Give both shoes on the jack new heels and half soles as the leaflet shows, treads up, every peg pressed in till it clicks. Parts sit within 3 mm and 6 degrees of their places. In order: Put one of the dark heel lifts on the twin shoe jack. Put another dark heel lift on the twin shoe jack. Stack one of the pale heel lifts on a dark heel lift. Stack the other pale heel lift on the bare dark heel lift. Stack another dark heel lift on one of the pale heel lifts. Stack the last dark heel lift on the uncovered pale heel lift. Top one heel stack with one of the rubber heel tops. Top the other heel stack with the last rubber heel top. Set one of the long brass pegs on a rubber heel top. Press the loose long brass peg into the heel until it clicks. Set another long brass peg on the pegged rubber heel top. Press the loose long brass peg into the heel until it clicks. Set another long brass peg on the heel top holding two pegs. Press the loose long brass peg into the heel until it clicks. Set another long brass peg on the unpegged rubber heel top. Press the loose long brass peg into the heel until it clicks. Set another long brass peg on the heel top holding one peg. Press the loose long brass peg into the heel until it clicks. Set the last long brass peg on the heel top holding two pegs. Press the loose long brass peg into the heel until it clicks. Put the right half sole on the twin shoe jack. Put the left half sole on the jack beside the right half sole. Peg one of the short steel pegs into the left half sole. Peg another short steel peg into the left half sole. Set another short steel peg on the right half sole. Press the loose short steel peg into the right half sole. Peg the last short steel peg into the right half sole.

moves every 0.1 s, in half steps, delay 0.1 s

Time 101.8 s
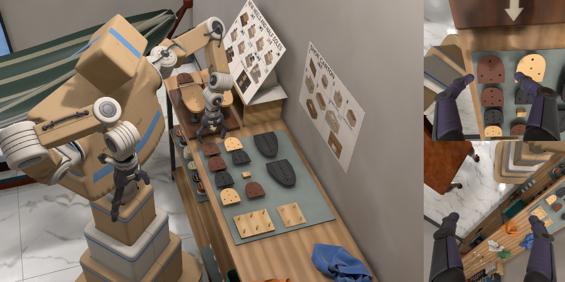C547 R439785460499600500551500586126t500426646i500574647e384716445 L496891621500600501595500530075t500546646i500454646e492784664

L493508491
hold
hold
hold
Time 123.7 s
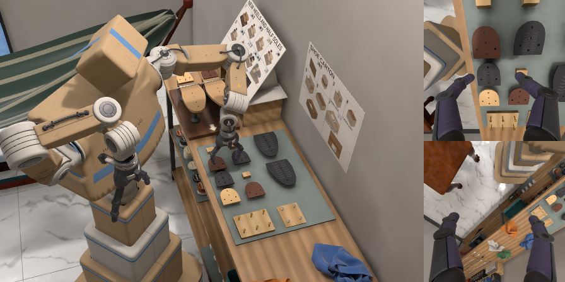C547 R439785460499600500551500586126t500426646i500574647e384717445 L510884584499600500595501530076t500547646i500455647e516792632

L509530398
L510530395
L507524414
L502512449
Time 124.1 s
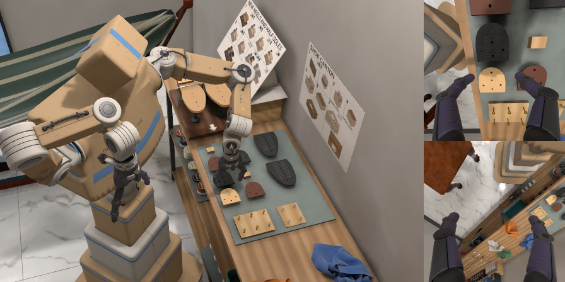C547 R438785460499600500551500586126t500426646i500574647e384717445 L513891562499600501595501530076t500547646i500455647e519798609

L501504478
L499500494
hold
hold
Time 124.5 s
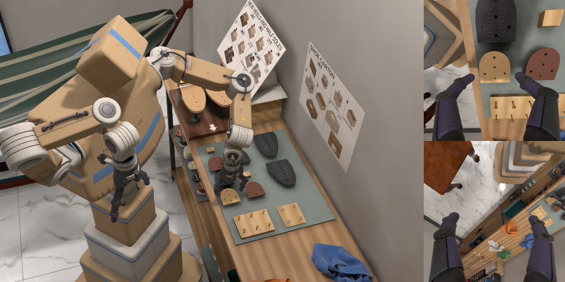C547 R438785460499600500551500586126t500426646i500574647e384717445 L513893555499600500595501530076t500547646i500455647e519800602

hold
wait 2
L498498502
L497498505
hold
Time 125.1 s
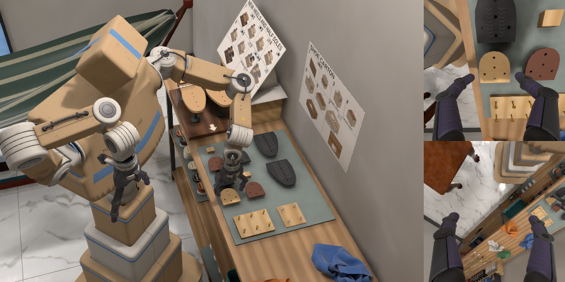C547 R438785460499600500551500586126t500426646i500574647e384717445 L513894555500600500595500530076t500547646i500455647e519800602

hold
hold
L500514498500502498500
L502532498
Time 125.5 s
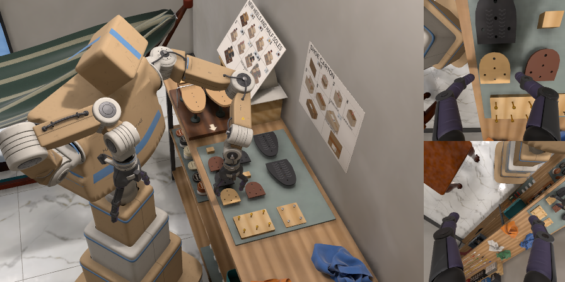C547 R438785460499600500551500586126t500426646i500574647e384717445 L513894555500600500595500530076t500547646i500455647e519800602

L500536498
L500530500
L498516500
hold
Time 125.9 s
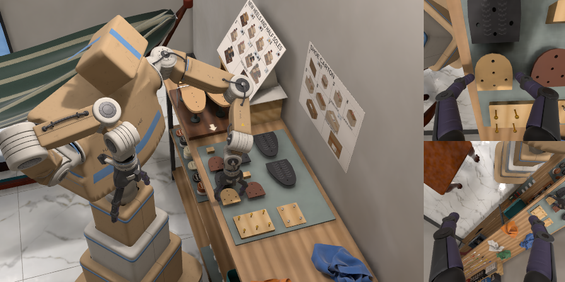C547 R438785460499600500551500586126t500426646i500574647e384717445 L513901555500600500596500529076t500547646i500455647e517804601

L498498500
hold
Lt500494501i500505500
hold
Lt500495500i500505500
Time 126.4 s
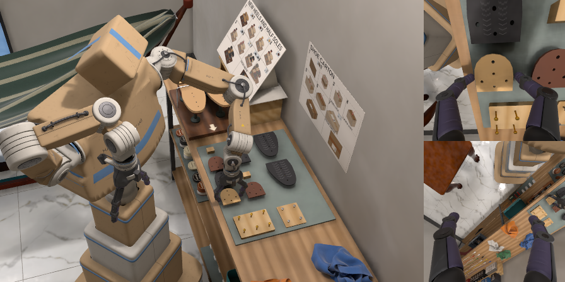C547 R438785460499600500551500586126t500426646i500574647e384717445 L513902555500600500596500529071t500544646i500456647e517805601

Lt500499500i500501500
Lt500497499i500506499
hold
Lt500496500i500507500
Lt500495500i500506500
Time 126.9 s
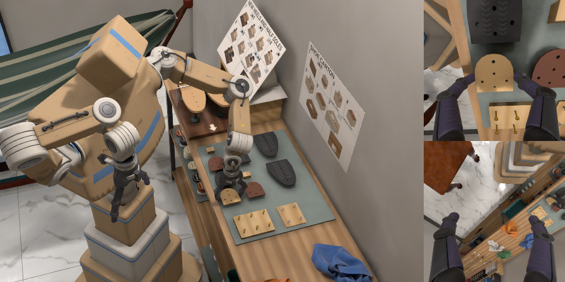C547 R438785460499600500551500586126t500426646i500574647e384717445 L513902555500600500596500529068t500543646i500458646e517805601

L498492502
L498472502
L497450507
L495440531
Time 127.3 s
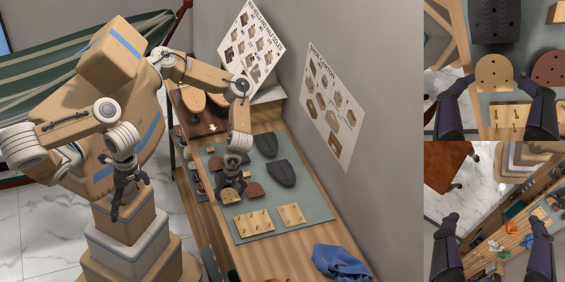C547 R438785460499600500551500586126t500426646i500574647e384717445 L513899555500600500596500529067t500542646i500458647e518803601

L491442560e511462557
L489452587e508452578
L487462603e498456595
L486466609e486466605
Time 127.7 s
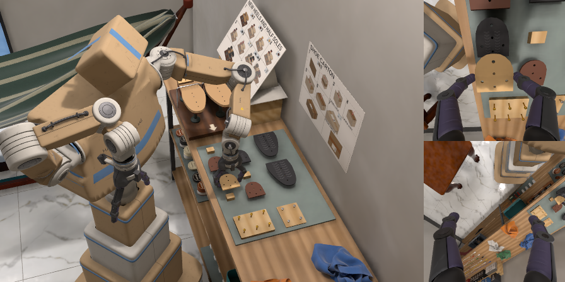C547 R438785460499600500551500586126t500426646i500574647e384717445 L512888566501600500596499529067t500542646i500458647e520795613

L484466610e474472607
L484466610e464468607
L486468607
L486466607
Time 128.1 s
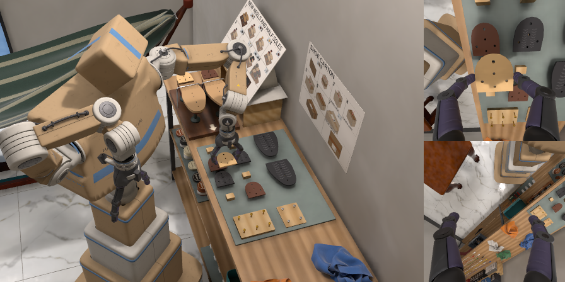C547 R438785460499600500551500586126t500426646i500574647e384717445 L510881589501600499596499529067t500542646i500458647e514788636

L486466607
L486466605
L486466605
L486466607502498500500
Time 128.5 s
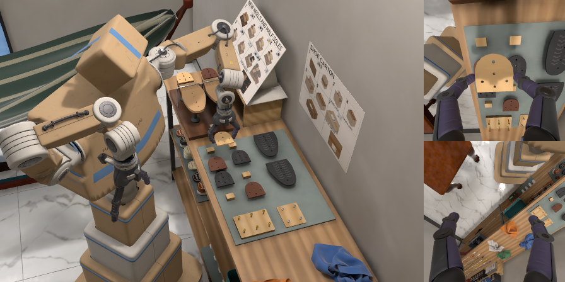C547 R438785460499600500551500586126t500426646i500574647e384717445 L507875612500600499596500529067t500542646i500458647e498782659

L484466610
L484470610
L486476607e402464537
L485480612e414460523
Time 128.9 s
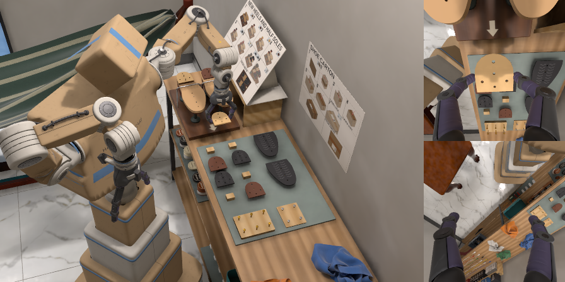C547 R438785460499600500551500586126t500426646i500574647e384717445 L504868635500600500595500530067t500542646i500458647e475777673

L485484614e421470516
L484490612
L481494614
L479496614
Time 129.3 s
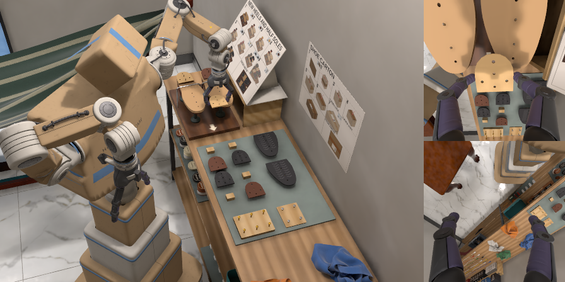C547 R438785460499600500551500586126t500426646i500574647e385717445 L502866658500600499595500530067t500542646i500458647e458771677

L480496610
L483496612
L483496612e496500501
L480498610502498500500
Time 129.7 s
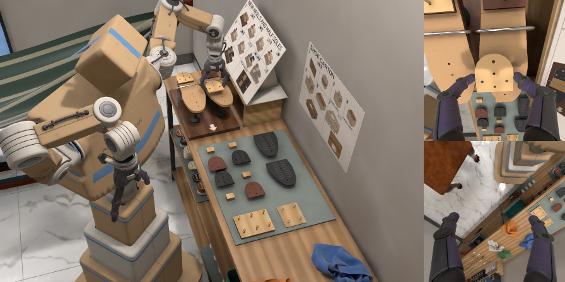C547 R438785460499600500551500586126t500426646i500574647e385717445 L498865682500600499595501530067t500542646i500458647e452768677

L480498608
L482502608
L483506602
L488510567
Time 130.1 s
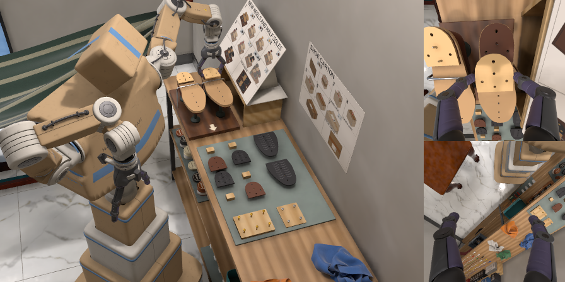C547 R438785460500600500551500586126t500426646i500574647e385717445 L494866706500600499595501531067t500542646i500458647e457769677

L492512529
L497508505
L498502498
L498498498
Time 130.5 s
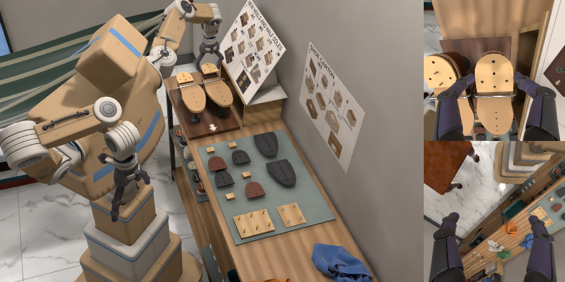C547 R439785460499600500551500586126t500426646i500574647e384717445 L493868716500600499595500531067t500542646i500458647e462772677

L498498498502500500500
hold
hold
hold
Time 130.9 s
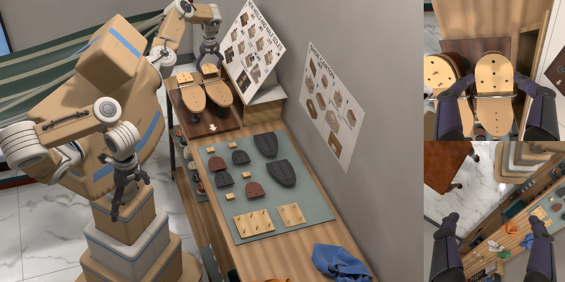C547 R438785460499600500551500586126t500426646i500574647e385717445 L493869715500600500595500531067t500542646i500458647e462772677

hold
L496496499
L495496497
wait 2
L498496498
hold
L498498498
L498502498502500500500
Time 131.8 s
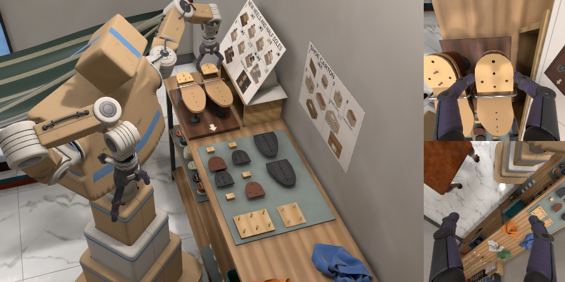C547 R438785460499600500551500586126t500426646i500574647e385717445 L493868715500600500595500531067t500542646i500458647e461771677

L498504498
L498506498502500500500
L498508498
L498508498
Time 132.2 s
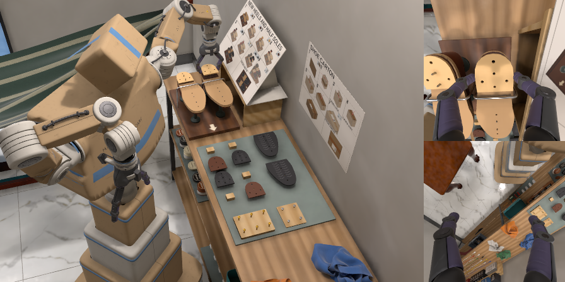C547 R438785460499600500551500586126t500426646i500574647e385717445 L493870715500600501595500531067t500542646i500458647e461772677

L498508498
L498508498
L496508499
L498508498
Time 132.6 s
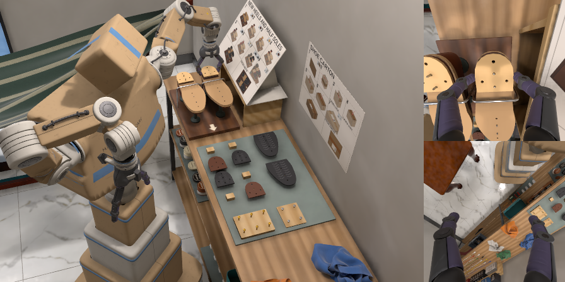C547 R438785460499600500551500586126t500426646i500574647e385717445 L493873715500600502595500531067t500542646i500458647e462773677

L498506498
hold
hold
Lt500497500i500505500
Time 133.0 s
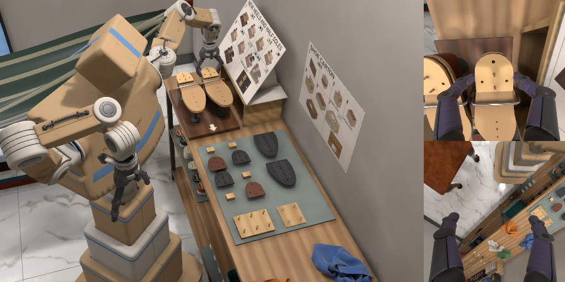C547 R438785460499600500551500586126t500426646i500574647e385717445 L493874715500600502595500531067t500542646i500458647e462774677

Lt500499500i500502500
Lt500501500i500499500
Lt500503500i500497500
Lt500504500i500496500
Lt500503500
Li500499500
hold
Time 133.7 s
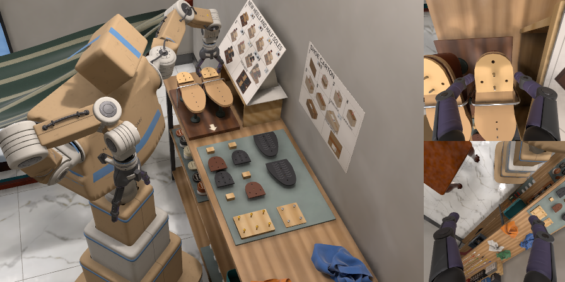C547 R438785460499600500551500586126t500426646i500574647e385717445 L493874715500600502595500531076t500546646i500454647e462775677

L498492500
L498474500
L499454492
L501454464
L506464432e458476502
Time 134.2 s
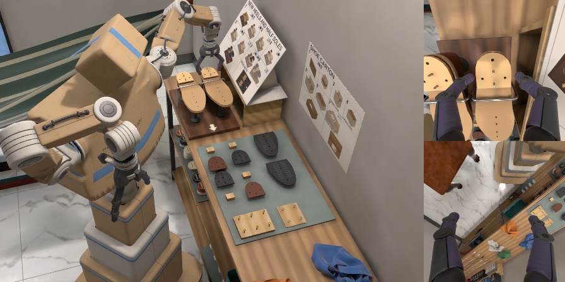C547 R439785461499600500551500586126t500426646i500574647e385717445 L493870715500600502595500531076t500546646i500454647e461771677

L511480409e458490502
L513490397e466496501
L514496391e480502501
L514498393
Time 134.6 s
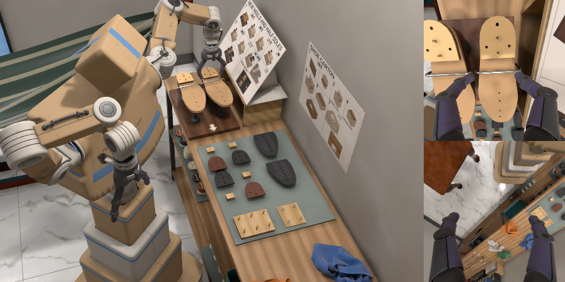C547 R438785460499600500551500586126t500426646i500574647e385717445 L495865697500600503595499531076t500546646i500454647e452768677

L514500393496500501500
L514498393
L514498391
L514498391e533516501
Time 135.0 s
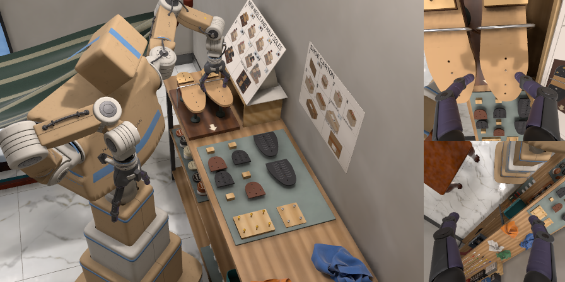C547 R438785460499600500551500586126t500426646i500574647e385717445 L499865675500600502595499531076t500546646i500454647e452769677

L512502393
L510504395
L508514394498502500500
L505522396
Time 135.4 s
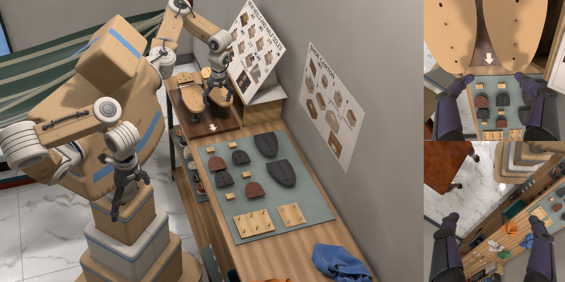C547 R438785460499600500551500586126t500426646i500574647e385717445 L502866652500600502595499531076t500546646i500454647e462772677

L501532399
L498538405498500500500
L494546408
L492548408
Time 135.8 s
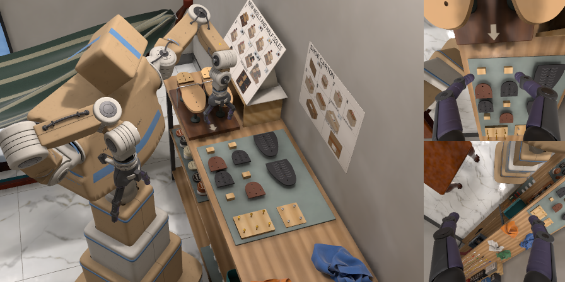C547 R439785460499600500551500586126t500426646i500574647e385717445 L503873631500600502595499530076t500546646i500454647e481777671

L492550410498500500500
L490552408
L492550410e576546416
L493548416
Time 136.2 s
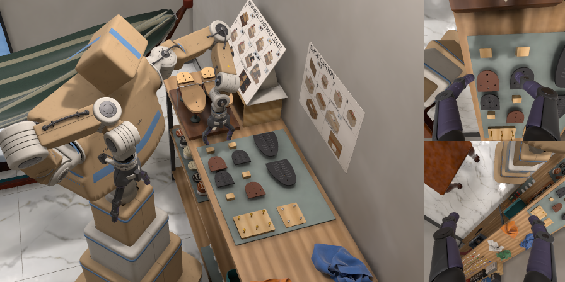C547 R439785460499600500551500586126t500426646i500574647e384717445 L502885612500600501595500530076t500546646i500454647e500787657

L495532440
L495516468
L496504488498500498500
hold
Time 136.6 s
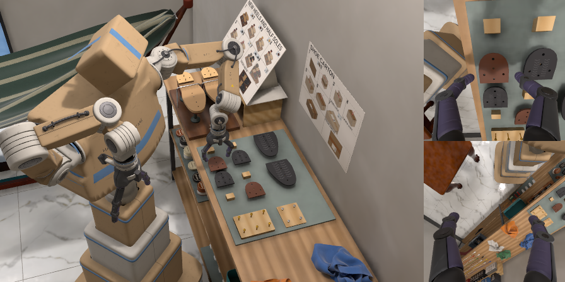C547 R439785460499600500551500586126t500426646i500574647e384717445 L501892599500600501595500530076t500546646i500454647e509794643

hold
hold
hold
hold
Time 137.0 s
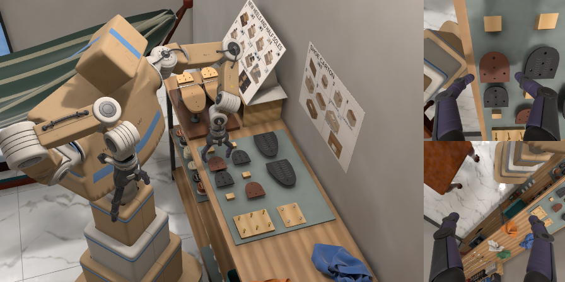C547 R438785460499600500551500586126t500426646i500574647e384717445 L501893598500600500596500530076t500546646i500454647e509794643

hold
L500498502
hold
hold
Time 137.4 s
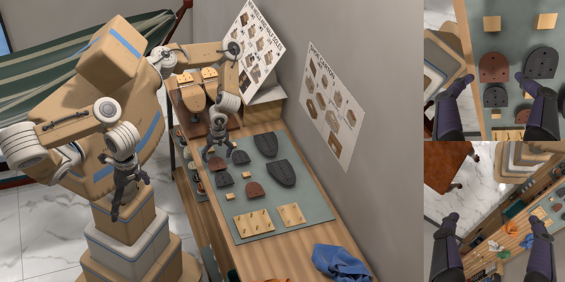C547 R438785460499600500551500586126t500426646i500574647e384717445 L501893598500600500595500530076t500546646i500454647e509794644

hold
L495516497
L495534495
L495540497
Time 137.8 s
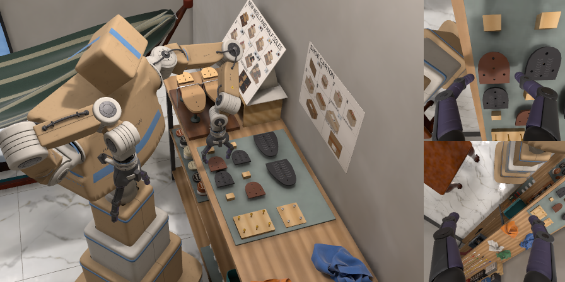C547 R438785460499600500551500586126t500426646i500574647e384717445 L501895598500600500595500530076t500546646i500454647e509795643

L498532498
L498518500
hold
hold
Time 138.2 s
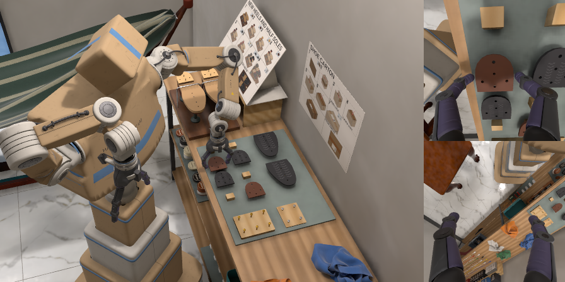C547 R439785460499600500551500586126t500426646i500574647e384717445 L501902598500600500595500530076t500546646i500454647e509799641

hold
Lt500490500i500510500
Lt500496500i500505500
Lt500497500
Lt500498500i500504500
Lt500496500i500506500
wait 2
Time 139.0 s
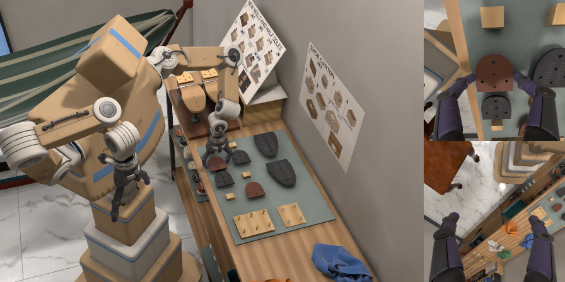C547 R438785460499600500551500586126t500426646i500574647e384717445 L501902598500600500595500530068t500542646i500458647e509799641

Lt500496499i500506499
L498484500
L498460500
L498442512
L499434535
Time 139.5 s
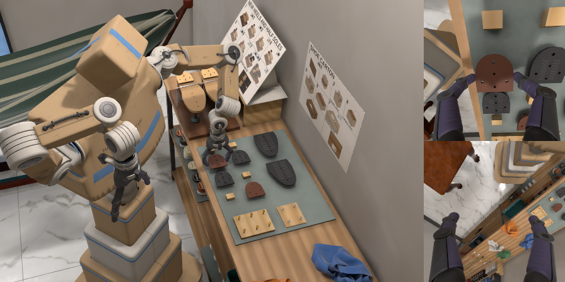C547 R439785460499600500551500586126t500426646i500574647e384717445 L501896598501600500595500530067t500542646i500458646e509797642

L501432559
L502438579
L502442593
L503442599
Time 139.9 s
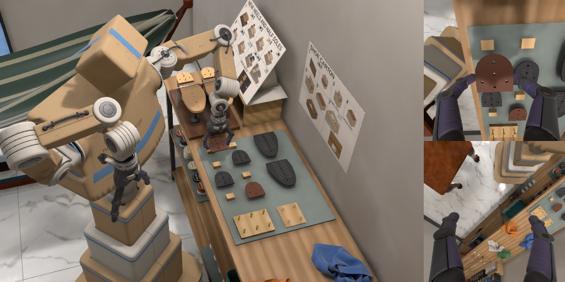C547 R438785460499600500551500586126t500426646i500574647e384717445 L502883611501600500595500530067t500542646i500458646e501787655

L502442597
L500444595
L495448598e400472546
L485454599e395478538
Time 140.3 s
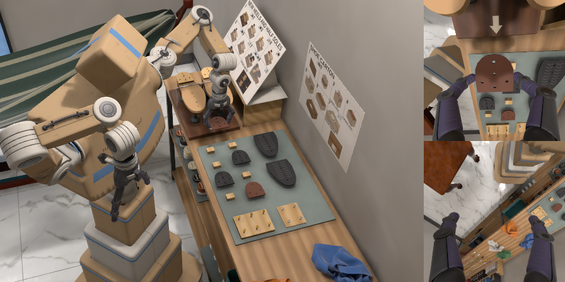C547 R438785460499600500551500586126t500426646i500574647e384717445 L502872632500600500595500530067t500542646i500458646e481777671

L473466599e395482528
L461474601
L452484598
L444490597502498500500
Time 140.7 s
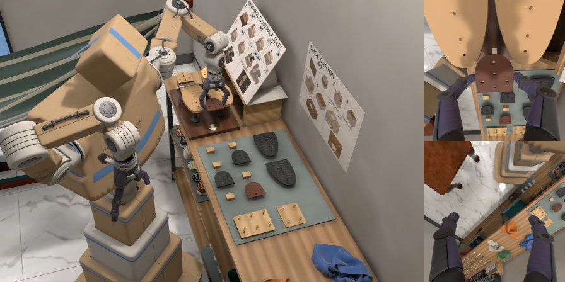C547 R438785460499600500551500586126t500426646i500574647e385717445 L496866653500600499595500530067t500542646i500458646e458772677

L439496594
L439498592e424488493
L441496592e432490490
L437496594e442490489
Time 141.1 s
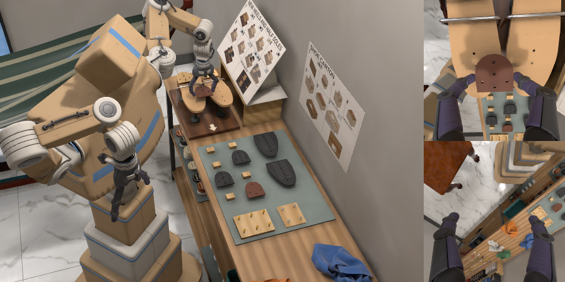C547 R438785460499600500551500586126t500426646i500574647e385717445 L484865673500600499595500531067t500542646i500458646e440768677

L437498592e460490490
L439498592e471492492
L439500592e481496495
L439504590e490502498
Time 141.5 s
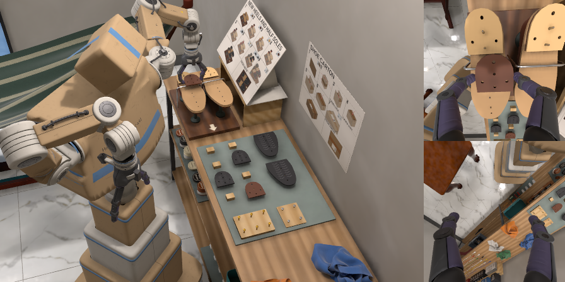C547 R438785460499600500551500586126t500426646i500574647e385717445 L472865693500600499595500531067t500542646i500458646e431766675

L454508572
L474514542
L494512513
hold
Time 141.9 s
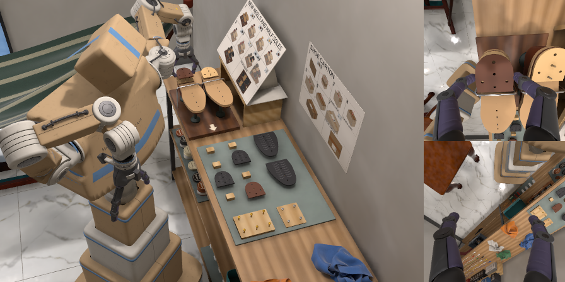C547 R438785461499600500551500586126t500426646i500574647e385717445 L464868706500600499595500531067t500542646i500458646e431767675

hold
L498496498502500500500
hold
hold
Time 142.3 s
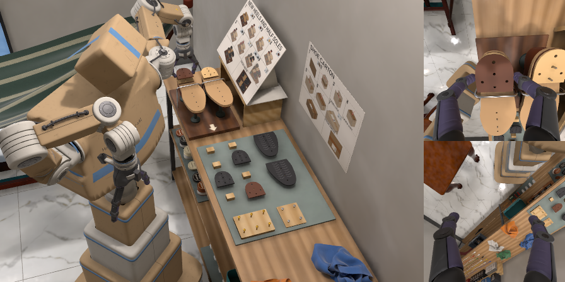C547 R438785460499600500551500586126t500426646i500574647e385717445 L464868706500600500595500531067t500542646i500458646e431768675

L500500498502498500500
L499504496
L499506496502498500500
L500506498
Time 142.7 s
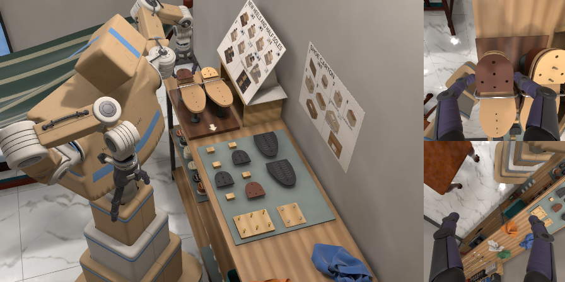C547 R438785461499600500551500586126t500426646i500574647e385717445 L464869706500600501595500532067t500542646i500458646e430768675

L500508498
L500508500
L498508500
L498508498
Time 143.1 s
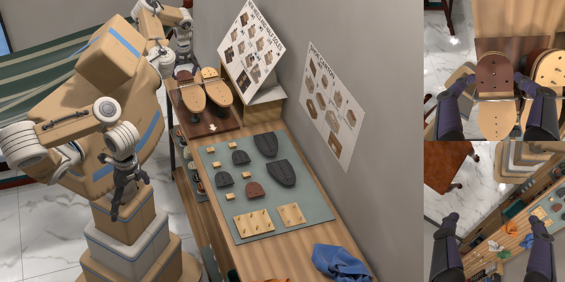C547 R438785461499600500551500586126t500426646i500574647e385717445 L464872706500600501595500532067t500542646i500458646e430770675

L500506498
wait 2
L498498498
hold
Lt500498500i500503500
Lt500499500i500499500
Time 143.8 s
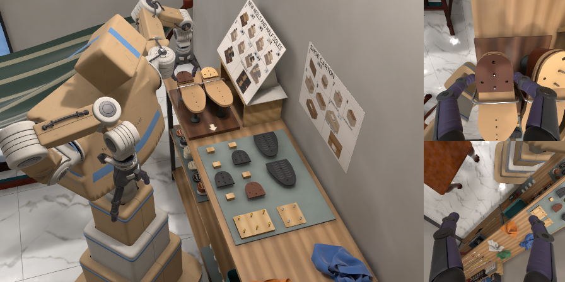C547 R438785461499600500551500586126t500426646i500574647e385717445 L464873706500600501595500532069t500543646i500457646e431771675

Lt500502500i500498500
Lt500504500i500496500
hold
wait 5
L500484498
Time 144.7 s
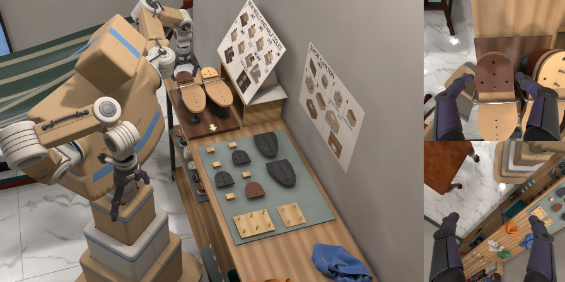C547 R438785461499600500551500586126t500426646i500574647e385717445 L464873706500600501595500532076t500546646i500454646e431771675

L501460496
L513452476
L531466441
L550482416498500500500e506500501
